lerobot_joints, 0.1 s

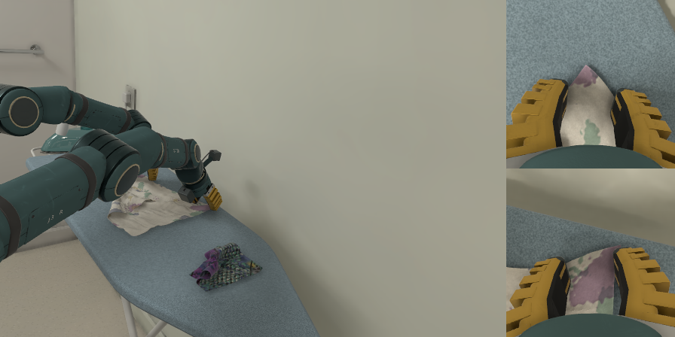R joints -16 83 -1 34 -35 37 26, 831 41 904, 57 7 -82, 12 -99 0, 42. L joints 1 73 -14 37 -29 46 45, 822 284 904, 39 27 -88, 57 -82 0, 42. Torso joints 107. Camera -19 -675 1430, 78 52 -35, 59 -80 11
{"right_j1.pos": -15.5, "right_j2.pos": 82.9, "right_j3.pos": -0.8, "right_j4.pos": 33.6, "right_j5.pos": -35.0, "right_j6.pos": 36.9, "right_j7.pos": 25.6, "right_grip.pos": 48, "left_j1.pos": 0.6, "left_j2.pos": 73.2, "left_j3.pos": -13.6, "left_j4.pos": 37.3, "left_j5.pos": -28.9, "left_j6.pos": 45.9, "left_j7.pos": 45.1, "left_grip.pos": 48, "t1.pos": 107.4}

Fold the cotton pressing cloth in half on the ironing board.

{"right_j1.pos": -15.7, "right_j2.pos": 83.3, "right_j3.pos": -2.5, "right_j4.pos": 35.3, "right_j5.pos": -36.0, "right_j6.pos": 33.5, "right_j7.pos": 27.8, "right_grip.pos": 47, "left_j1.pos": 0.5, "left_j2.pos": 74.2, "left_j3.pos": -14.7, "left_j4.pos": 38.0, "left_j5.pos": -29.5, "left_j6.pos": 43.6, "left_j7.pos": 46.5, "left_grip.pos": 47, "t1.pos": 107.6}
